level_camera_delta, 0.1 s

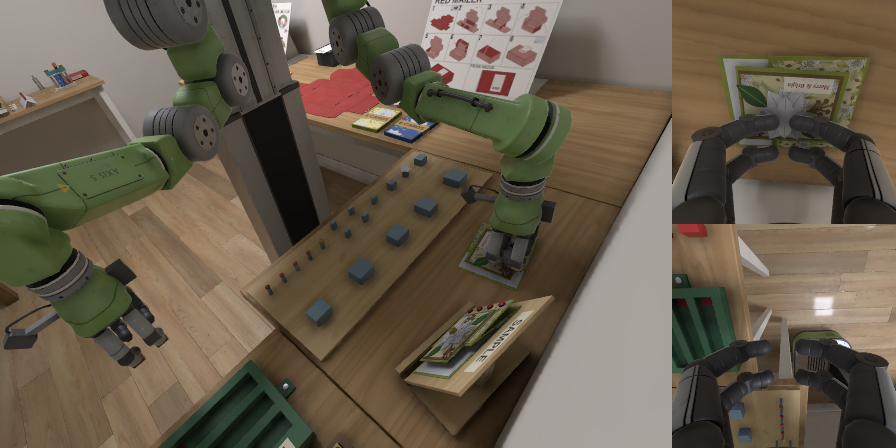R -367 402 242, 2 100 3, -71 0 70, 22, tips 18 -19 131, 18 19 130, -18 19 131, -18 -19 130. L 238 499 395, 6 100 -5, 61 0 79, 8, tips 19 12 132, 18 -12 132, -18 -13 131, -18 13 131. Base. Camera 1312, -12 67 73, 98 18 0

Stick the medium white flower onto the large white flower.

R500500500500500500499t500499500i500500500m500500499r500500500 L501492500500500500509t500508502i500492501m500495500r500505500 B500500500
